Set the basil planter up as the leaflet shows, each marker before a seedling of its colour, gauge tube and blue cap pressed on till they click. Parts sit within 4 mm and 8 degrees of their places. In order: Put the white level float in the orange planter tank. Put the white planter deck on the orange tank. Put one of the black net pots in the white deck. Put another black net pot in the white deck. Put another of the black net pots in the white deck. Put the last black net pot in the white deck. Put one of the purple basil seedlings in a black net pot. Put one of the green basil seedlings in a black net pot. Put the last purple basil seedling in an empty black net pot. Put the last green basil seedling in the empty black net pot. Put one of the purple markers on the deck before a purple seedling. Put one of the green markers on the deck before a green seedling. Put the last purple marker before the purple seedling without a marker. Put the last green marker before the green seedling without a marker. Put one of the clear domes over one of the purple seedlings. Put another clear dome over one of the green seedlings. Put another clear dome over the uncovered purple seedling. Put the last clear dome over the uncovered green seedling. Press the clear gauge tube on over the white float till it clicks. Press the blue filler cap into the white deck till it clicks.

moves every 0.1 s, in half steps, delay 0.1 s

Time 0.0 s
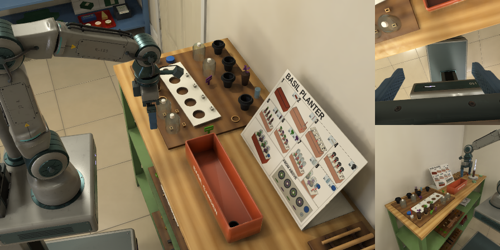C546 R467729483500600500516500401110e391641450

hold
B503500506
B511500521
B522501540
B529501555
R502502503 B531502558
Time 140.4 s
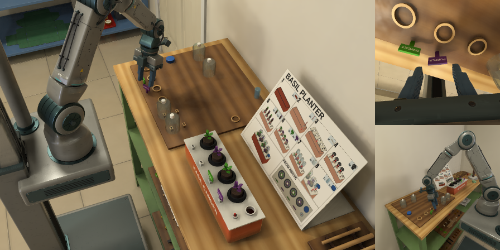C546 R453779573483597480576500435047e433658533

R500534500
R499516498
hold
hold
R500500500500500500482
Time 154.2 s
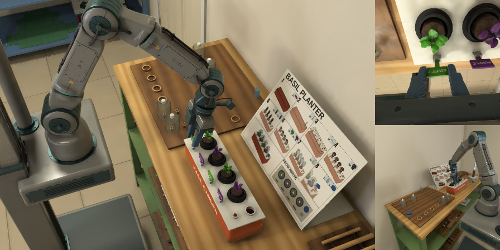C546 R498761483476597491536500407033e442653497

R500512500
R500512500
hold
hold
R500500500
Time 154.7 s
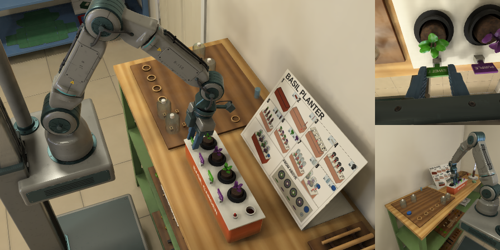C546 R498763483476597491536500407033e443654497

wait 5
R500500500501500502514
R500500500501500502511
hold
hold
R498488501
R498460501
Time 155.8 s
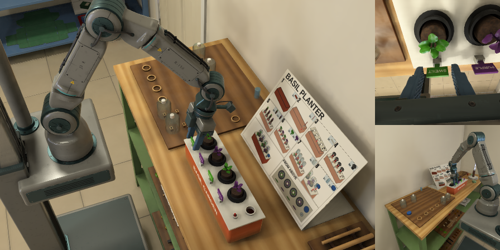C546 R498763483475596491536500407044e443654496

R493436516500500496500
R480428546503500489497
R467440576506500487500
R458466595506500487496
R455492604505500485493
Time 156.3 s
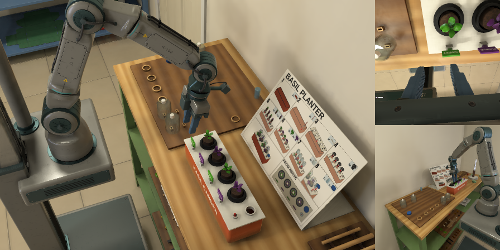C546 R493748494483598493536500407037e426646498

R454514605505500485500
R455532599507500484500
R461554589507500484500
R469566571506500487500
R481566543504500491500
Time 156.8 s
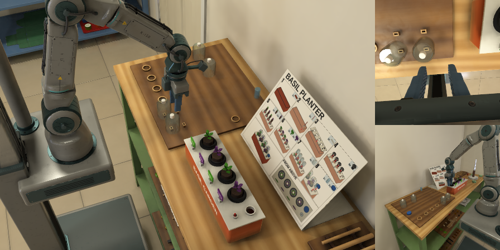C546 R482757520496600498536499407034e418644502

R492552518504500495500
R499526505
R500506500502500499500
hold
hold
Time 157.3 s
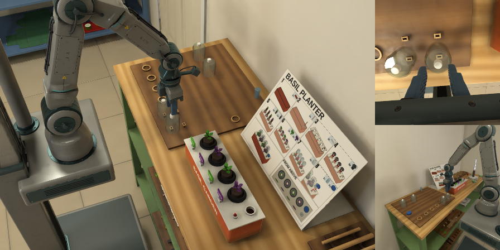C546 R480765524500600500536500407034e421645503

R500520500
R499538498
R499540498
R499528498
R497516499
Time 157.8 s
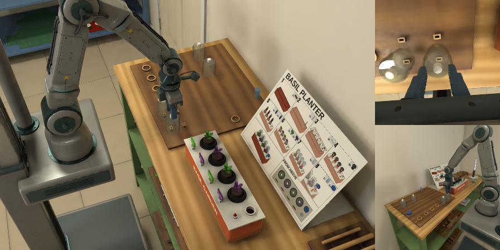C546 R480772524500600500536500407034e427647505

R500506500
hold
R500500500500500500478
hold
hold
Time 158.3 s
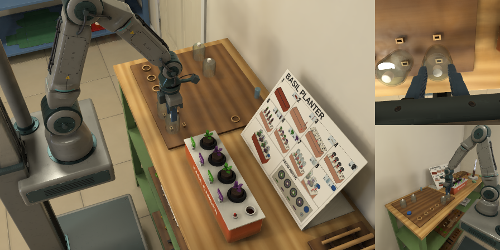C546 R480773524500600500536500407014e427647505

R500498500500500500495
hold
hold
R500496500
R502476499
R502452496
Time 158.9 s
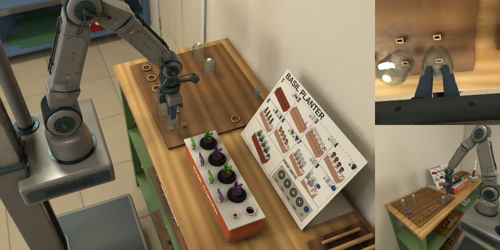C546 R480771524500600500536500407014e426647505

R510426485
R518410471
R527408455
R534416442
R542428432
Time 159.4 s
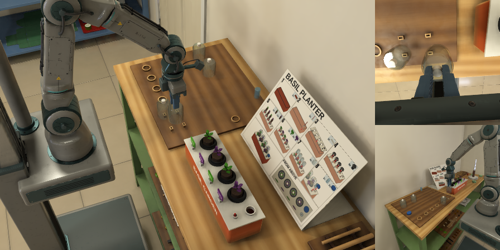C546 R485750515500600501536501407014e414643498

R545438426
R548446419
R549454417
R552460413
R553466412
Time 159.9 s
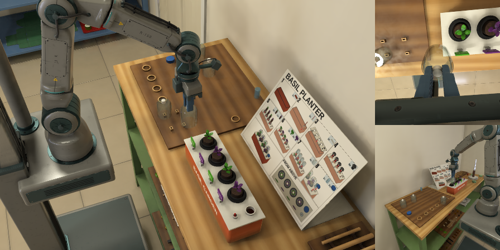C546 R497736494500600501536501407014e417644495

R552470410
R552474410
R554478409
R555484407
R555488407
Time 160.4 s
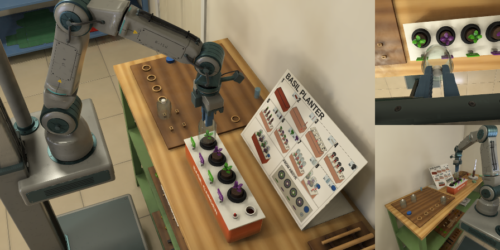C546 R511729470499600501536501407014e430648491

R555492407
R555500407
R555508407
R554520409
R548530418
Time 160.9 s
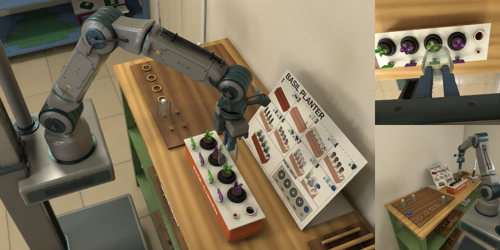C546 R525730445499600501536501407014e448658482

R532540443
R517540470
R506524490
hold
R500500500
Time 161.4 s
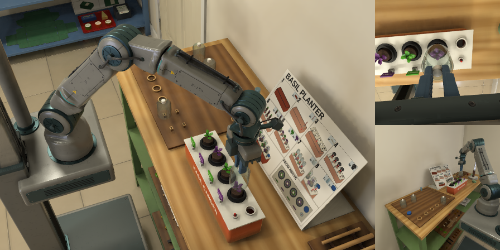C546 R530737437500600500536500407014e454663477

hold
R499504503
R498520501
R497536499
R497546499
R498544501
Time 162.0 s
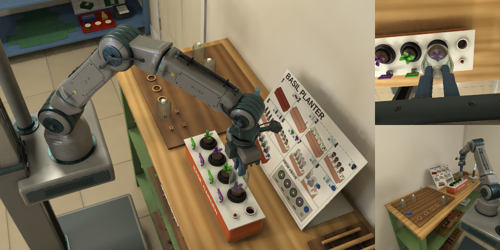C546 R530742437500600500536500407014e455664477

R498538501
R500532500
R500526500
R500520500
hold
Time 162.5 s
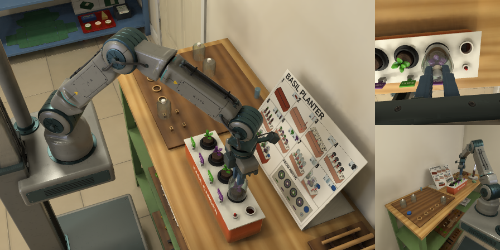C546 R530751437500600500536500407014e457666476

R500504500
hold
hold
R500500500500500500514
hold
hold
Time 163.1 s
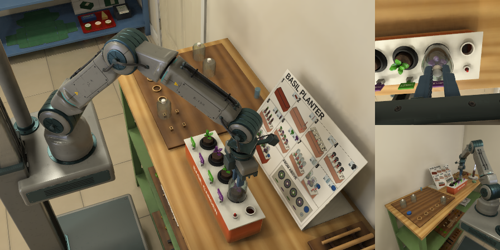C546 R530752437500600500536500407028e457666476

hold
R499486505
R494460513
R480444534
R461450566
R450466590
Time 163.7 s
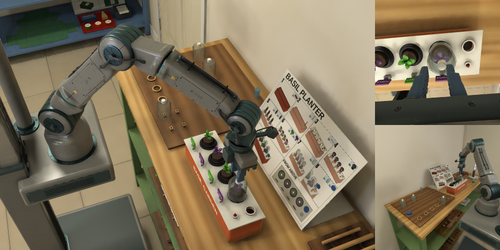C546 R527744442500600500536500407028e450660481

R445478598
R444488599
R444494599
R445498601500500500503
R445502601
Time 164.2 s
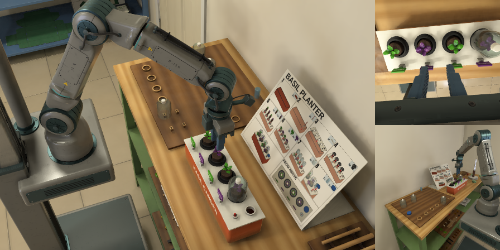C546 R513740468500600500536500407028e433649491

R444504599
R445508601
R445510601
R444512599
R444516599501500502503
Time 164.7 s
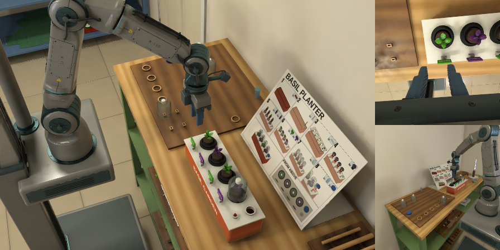C546 R499742494501600500536500407031e419644496

R444518599
R445522598
R445524598
R446530595
R448536594
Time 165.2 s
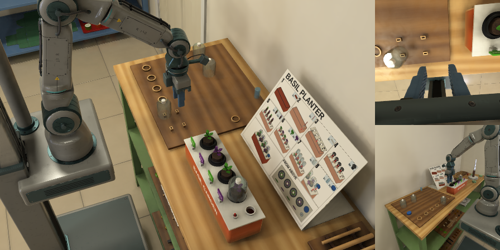C546 R484748520500600500536500407034e413643500

R449544591
R452554585
R462560567
R475558542
R488542519
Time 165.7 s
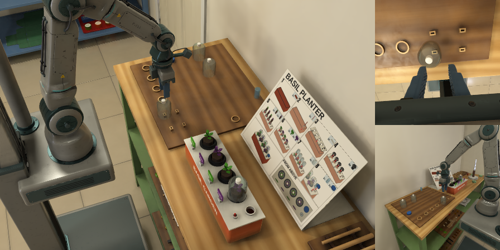C546 R473761541500600500536500407034e418645507

hold
R499502503
R500500500
hold
R502510499
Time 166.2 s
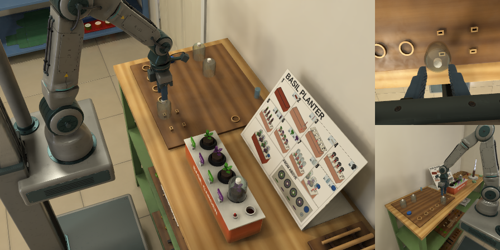C546 R472765543500600500536500407034e420646508

R500528500
R500540500
R500536500
R500522500
hold
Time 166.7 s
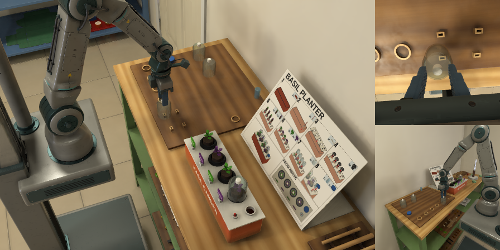C546 R472773543500600500536500407034e425648511

R500502500
R500500500500500500477
hold
hold
hold
R500496500500500500495
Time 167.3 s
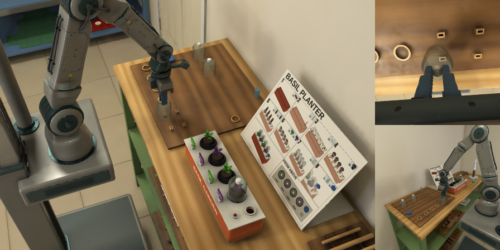C546 R472773543500600500536500407014e425648511

R502474499
R502448496
R509424483
R517410470
R529408454
